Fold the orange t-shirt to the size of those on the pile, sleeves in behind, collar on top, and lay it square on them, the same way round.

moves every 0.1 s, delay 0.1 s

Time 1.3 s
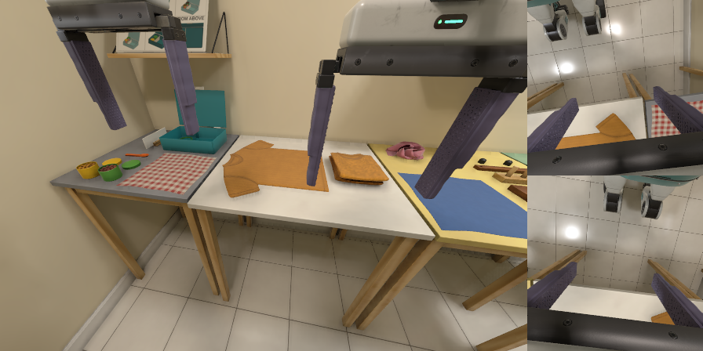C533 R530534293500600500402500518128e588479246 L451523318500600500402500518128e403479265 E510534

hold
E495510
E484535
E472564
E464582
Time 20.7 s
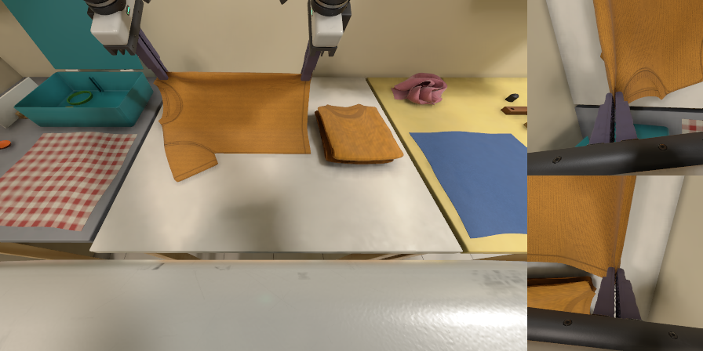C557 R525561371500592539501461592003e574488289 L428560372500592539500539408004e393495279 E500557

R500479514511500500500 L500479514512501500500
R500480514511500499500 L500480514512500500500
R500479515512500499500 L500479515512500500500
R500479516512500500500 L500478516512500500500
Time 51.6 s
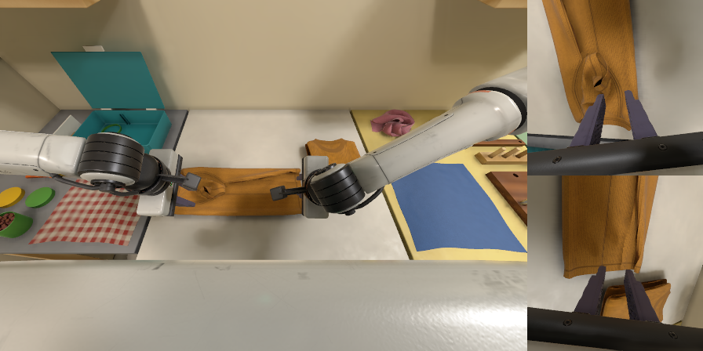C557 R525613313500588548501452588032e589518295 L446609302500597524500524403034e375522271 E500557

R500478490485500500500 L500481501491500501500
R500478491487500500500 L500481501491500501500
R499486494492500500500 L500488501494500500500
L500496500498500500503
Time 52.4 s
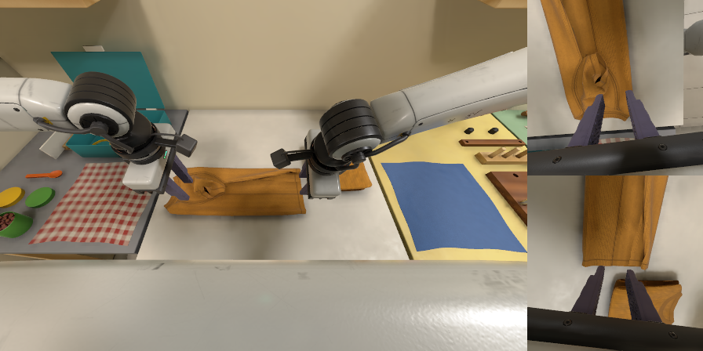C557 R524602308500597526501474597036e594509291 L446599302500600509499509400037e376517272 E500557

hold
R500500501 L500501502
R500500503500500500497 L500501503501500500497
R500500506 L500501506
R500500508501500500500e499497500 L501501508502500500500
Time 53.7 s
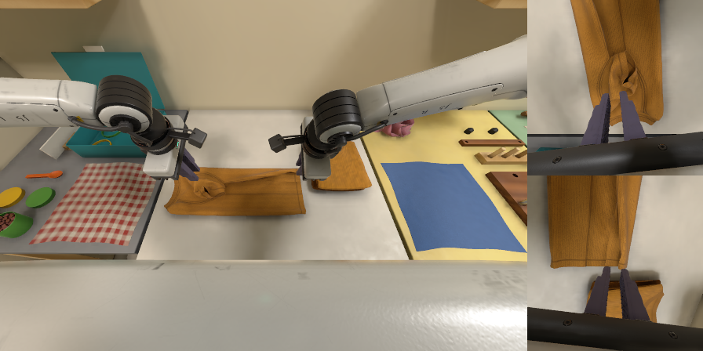C557 R524604323501595533501467595017e592511292 L448603317500598521499521402017e379518276 E500557

R499507523505500500500 L502510523508500500500
R499509521505500500497 L502511521508500500497
R499510519505500500500e495506504 L502511518508500500500
R499510517505500501495e496505503 L502512515508500499495
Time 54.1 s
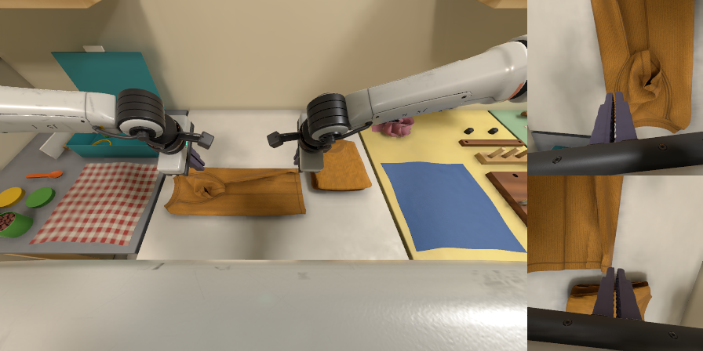C557 R523608333501592539501461592004e590514294 L449608327500595532499532405004e381521279 E500557

R500511513504500500500 L500513511507500499500
R500512510504499500500 L500514508506500500500
R500516508 L500516506504500500500
R501519506502500500500 L500518504502500500500
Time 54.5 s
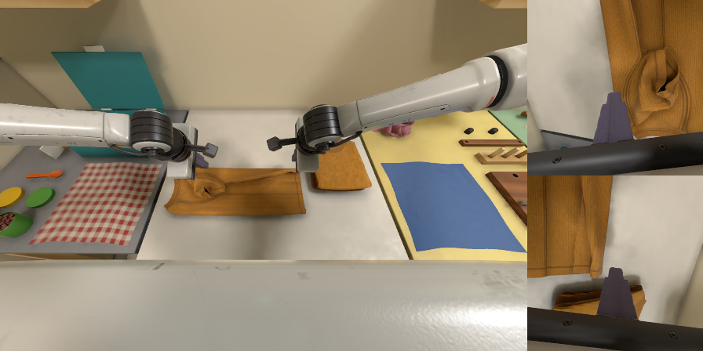C557 R523613339500590544500456590000e588517295 L449614332500591541499541409000e382525280 E500557

R500517504502500500500 L500517501e504506504
R499514502502500500500 L500514499501500500500
R500512498 L500511495
R500509494 L500509489
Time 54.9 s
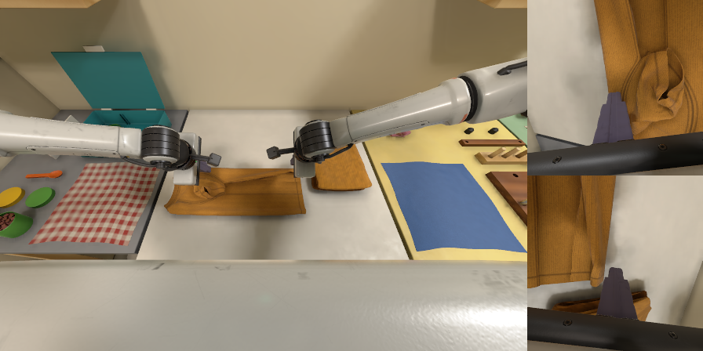C557 R523620340500588547500453588000e587522297 L449621332500591542499542409000e383529281 E500557

R500506492 L500505486
R500503492 L500502486
R500502491 L499501487
R500502490 L499501486
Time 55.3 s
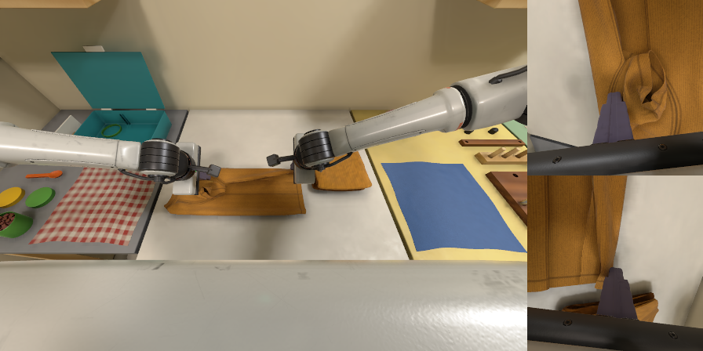C557 R523623337500588547500453588000e587524297 L449623326500590543499543410000e382531280 E500557

R500501490 L499500485
R500501490 L499500485
R500501490 L499501485
R500501489e499498500 L499501485e498500497
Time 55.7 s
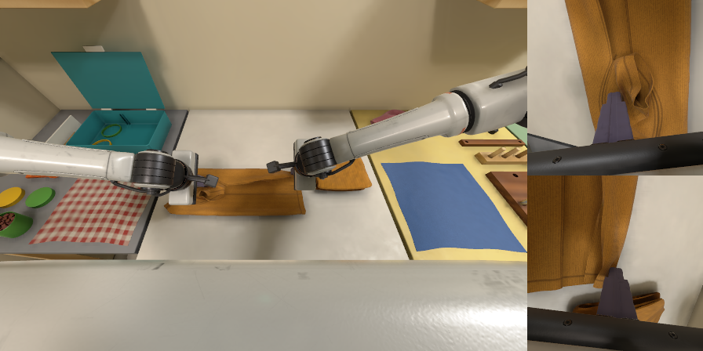C557 R523623332500588547500453588000e587525297 L448623320500590543499543410000e380532278 E500557

R500500489 L499500485e498498498
R500500489 L499499484499500500500
R500500488 L498500482
R500500488 L498500482
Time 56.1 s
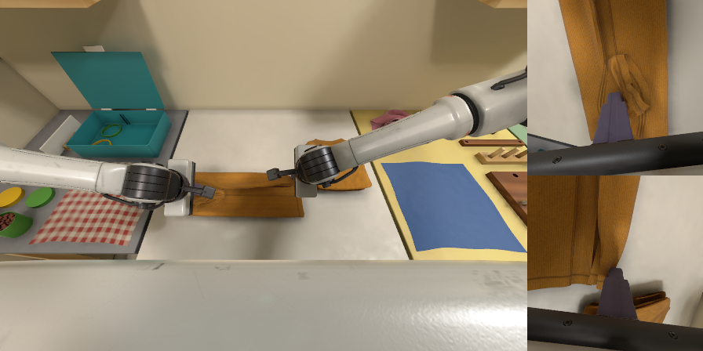C557 R523623327500588547500453588000e587525297 L448623313500591542499542409000e379532277 E500557

R500500489 L498500483499500500500
R500501489 L499500486
R500501490 L500499490499500500500
R500500491499500500500 L499499493498500500500
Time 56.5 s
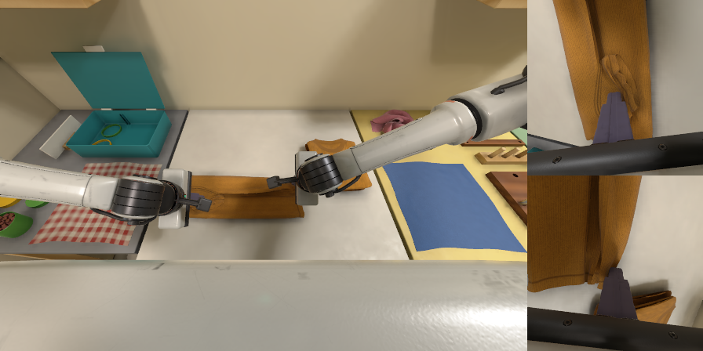C557 R523623322500588547500453588000e588526297 L447623306501591541499541409000e377533275 E500557

R500497491497500500500 L499497496496500500500
R500494492496500500500 L500494497495500500500
R500492493495500500500 L500492498495500500500
R500490494495500500500 L500491498495500500500
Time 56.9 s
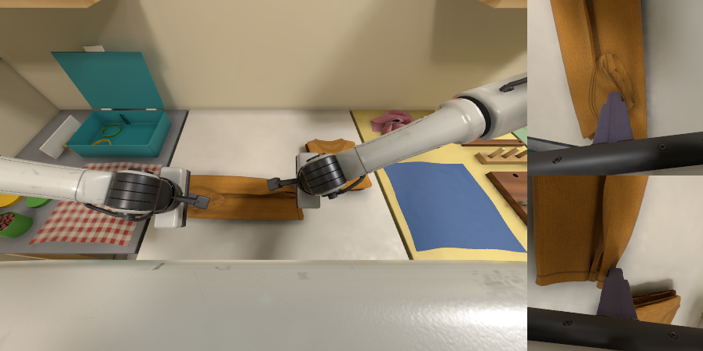C557 R523622318500590543500457590000e588525296 L447621304501593536499536407000e377531274 E500557

R499488495496500500500 L500490499495500500500
R499489496497500500500 L500491499496500500500
R500490497497500500500 L500492499497500500500
R500492497497500500500e502490498 L501492499497500500500
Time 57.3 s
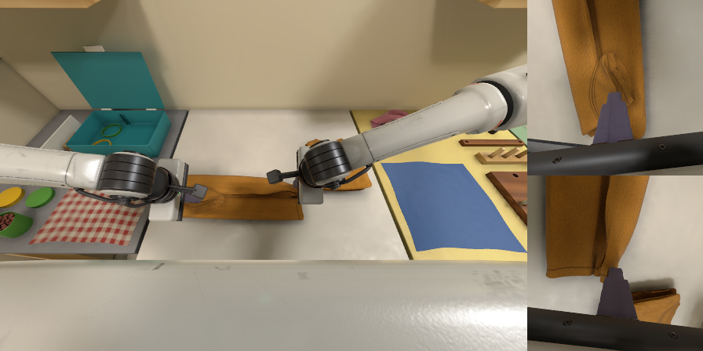C557 R523617316500593538500462593000e590521295 L447617303501596529499529404000e376528273 E500557

R500494498498500500500 L500493500
R500495499 L500496500498500501500
R500496499499500500500 L500498500
L500498500
